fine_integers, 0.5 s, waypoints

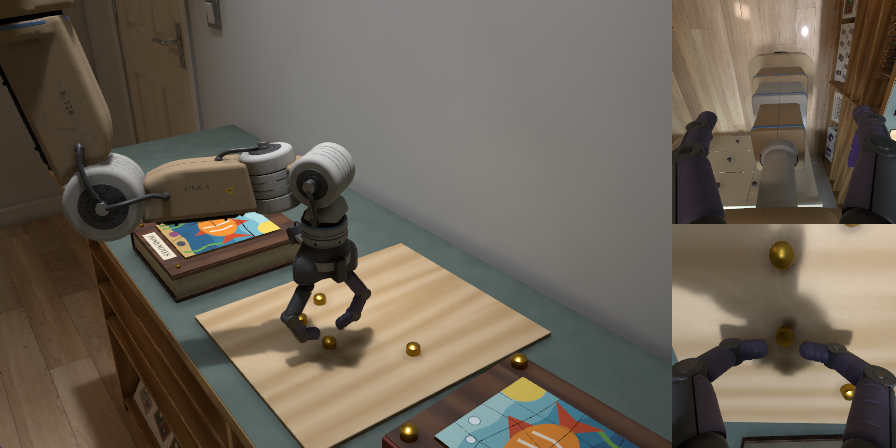R -152 -553 29, 0 0 -100, -2 -100 0, 26, tips 0 -22 130, 0 21 131. L 282 -30 330, 0 0 -100, 0 -100 0, 126, tips 0 75 146, 0 -74 147. Base. Camera -774 -176 551, 76 -48 -44, -55 -84 -3
-15243,-55307,2867,-31375,264,12,2622,0,-2188,13040,0,2093,13052,28227,-3041,32964,-31403,-1,35,12610,0,7457,14601,0,-7404,14655,0,0,0

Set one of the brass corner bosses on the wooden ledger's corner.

-15227,-55365,732,-31440,354,31,2663,0,-2183,13041,0,2083,13059,28204,-3051,32975,-31408,4,40,12610,0,7457,14601,0,-7404,14655,3,-1,0
